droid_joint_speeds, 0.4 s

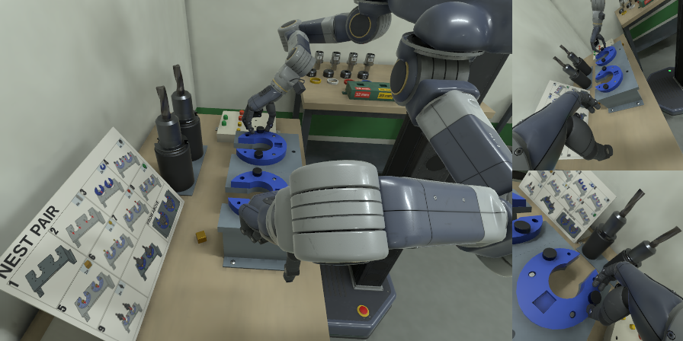R joints 40 70 -105 126 29 -80 79, 389 -62 169, 1 3 -100, 98 22 1, 34, tips 15 22 124, 24 71 125, 7 71 125, -10 40 65, -21 39 59. L joints 91 77 -64 76 109 -108 -79, 345 479 291, 0 0 -100, -34 94 0, 73, tips 14 -3 124, 24 -90 125, 6 -91 125, -10 -40 66, -21 -39 60. Torso joints 622. Base. Camera 379 738 656, 1 -77 -64, -100 -5 3

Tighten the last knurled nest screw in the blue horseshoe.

[0.32, 0.66, -0.22, -0.28, 1.24, 1.62, -1.93, 0.65, 0.000, 0.000, 0.000, 0.000, 0.000, 0.000, 0.000, 0.000, 0.000, 0.000, 0.000, 0.003, 0.000, 0.000, 0.000, 0.00, -0.01, -0.01, -0.01, -0.01, 0.00, -0.01, 0.24, 0.000, 0.000, 0.000, 0.000, 0.000, 0.000, 0.000, 0.000, 0.000, 0.000, 0.000, 0.000, 0.000, 0.000, 0.000, 0.003, 0.000, 0.000, 0.000]
